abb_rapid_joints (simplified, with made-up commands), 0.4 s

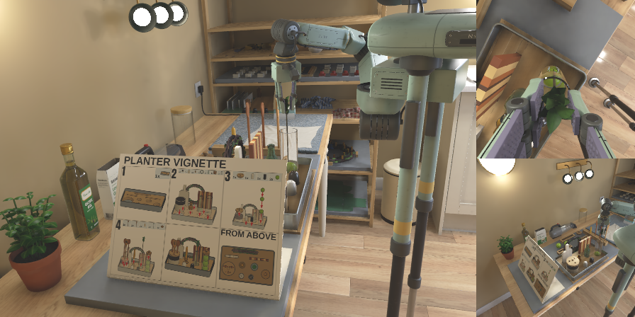R joints 71 115 -54 125 -55 105 -75, 539 -8 283, 7 -10 -99, -64 -77 3, 25. Torso joints 616. Base. Camera -116 1152 625, 56 -74 -37, -81 -58 -7
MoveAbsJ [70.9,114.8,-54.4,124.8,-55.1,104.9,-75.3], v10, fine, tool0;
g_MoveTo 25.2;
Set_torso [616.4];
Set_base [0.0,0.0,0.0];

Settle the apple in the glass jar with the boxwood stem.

MoveAbsJ [71.3,114.0,-54.5,125.6,-55.5,104.4,-75.2], v20, fine, tool0;
g_MoveTo 12.7;
Set_base [0.0,0.1,0.0];
